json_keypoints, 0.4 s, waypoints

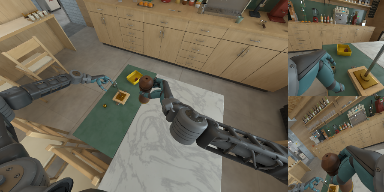R 444 125 342, 7 89 -46, 100 -8 0, 46, tips 15 16 124, 20 77 126, 4 77 126, -12 73 122. L 518 477 63, 0 -60 -80, -100 1 0, 46, tips 15 -5 124, 15 -88 125, 7 -44 74, -10 -40 66. Base. Head 25 59. Camera 221 29 676, 47 22 -86, 43 -90 0
{"right": {"points": [436.3, 18.5, 396.8, 411.4, 127.5, 342.1, 477.3, 122.4, 341.9], "thumb": [14.6, 16.0, 124.3], "index": [20.3, 77.3, 125.5], "middle": [3.8, 76.7, 125.5], "ring": [-12.0, 73.1, 121.7]}, "left": {"points": [518.4, 549.6, 159.3, 485.3, 477.7, 63.3, 551.0, 477.1, 63.6], "thumb": [14.9, -5.1, 124.3], "index": [14.7, -88.1, 125.2], "middle": [6.5, -43.7, 73.8], "ring": [-9.9, -40.5, 66.1]}, "base": [0.0, 0.0, 0.000], "head": [0.439, 1.031]}

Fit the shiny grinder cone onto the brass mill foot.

{"right": {"points": [436.2, 18.4, 397.1, 418.5, 126.8, 342.4, 469.9, 122.9, 342.2], "thumb": [16.6, 32.0, 121.3], "index": [19.9, 68.1, 124.4], "middle": [4.6, 70.7, 123.8], "ring": [-12.4, 70.0, 120.8]}, "left": {"points": [559.8, 587.9, 159.8, 532.4, 513.6, 63.8, 598.2, 518.0, 64.3], "thumb": [15.0, -4.7, 124.7], "index": [14.4, -87.4, 125.8], "middle": [6.5, -44.3, 73.2], "ring": [-9.9, -40.4, 66.2]}}
